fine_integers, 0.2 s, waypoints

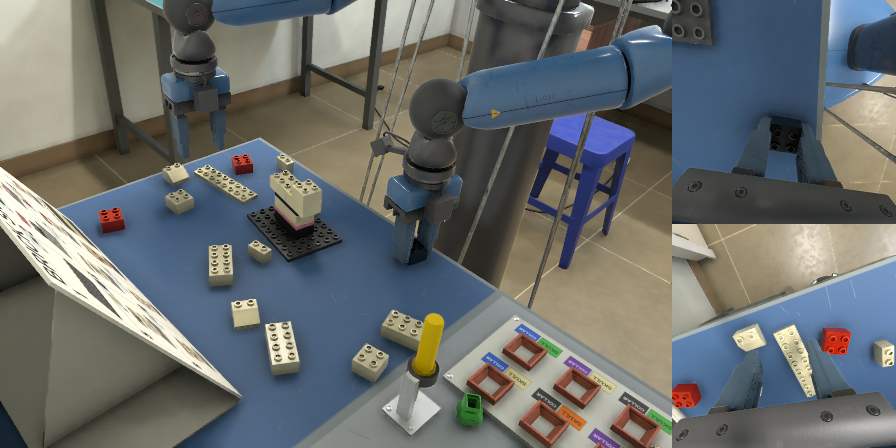R 339 -290 61, 0 0 -100, -99 17 0, 52. L 224 86 16, 0 0 -100, -97 24 0, 31. Base. Camera 785 457 539, -58 -55 -59, -72 69 7
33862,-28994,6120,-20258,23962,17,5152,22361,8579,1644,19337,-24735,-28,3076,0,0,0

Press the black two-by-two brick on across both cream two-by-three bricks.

33836,-28972,6069,-20324,23924,-7,5152,22355,7695,4802,19175,-24885,74,0,30,-17,-1
